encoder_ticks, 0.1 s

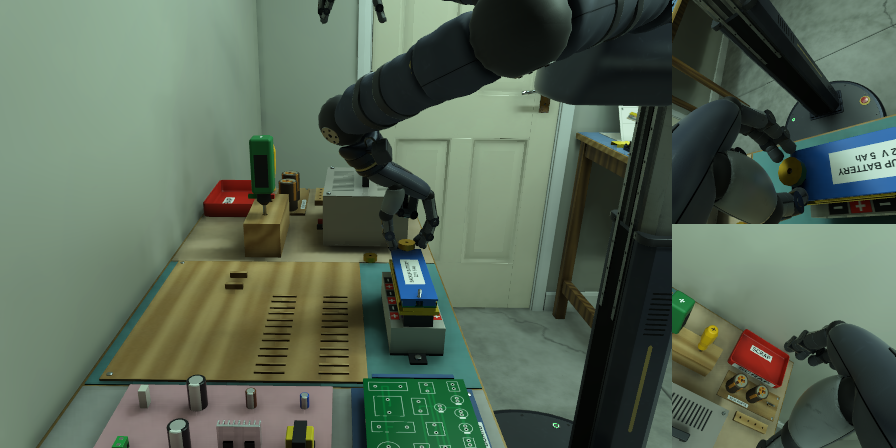R joints 100 47 -71 121 -106 98 -110, 485 -156 437, 0 0 -100, 100 0 0, 96, tips 15 -12 123, 21 106 124, 4 106 125, -13 107 122, -28 104 102. L joints 78 47 -107 97 114 -79 -115, 379 214 100, 0 1 -100, 93 38 0, 33, tips 15 -23 124, 23 -71 125, 6 -70 126, -10 -41 61, -21 -39 56. Torso joints 837. Base. Camera 443 1026 430, 6 -93 -35, -100 -6 1
3185,2584,1237,3429,837,3161,799,96,15,-12,123,21,106,124,4,106,125,-13,107,122,-28,104,102,2931,2586,836,3157,3343,1148,741,33,15,-23,124,23,-71,125,6,-70,126,-10,-41,61,-21,-39,56,837,0,0,2048

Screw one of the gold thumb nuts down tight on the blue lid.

3185,2583,1236,3429,837,3161,799,96,15,-12,123,21,106,124,4,106,125,-13,107,122,-28,104,102,2917,2676,844,3204,3374,1299,922,32,15,-24,124,23,-71,125,6,-70,126,-10,-41,64,-21,-39,57,838,0,0,2048
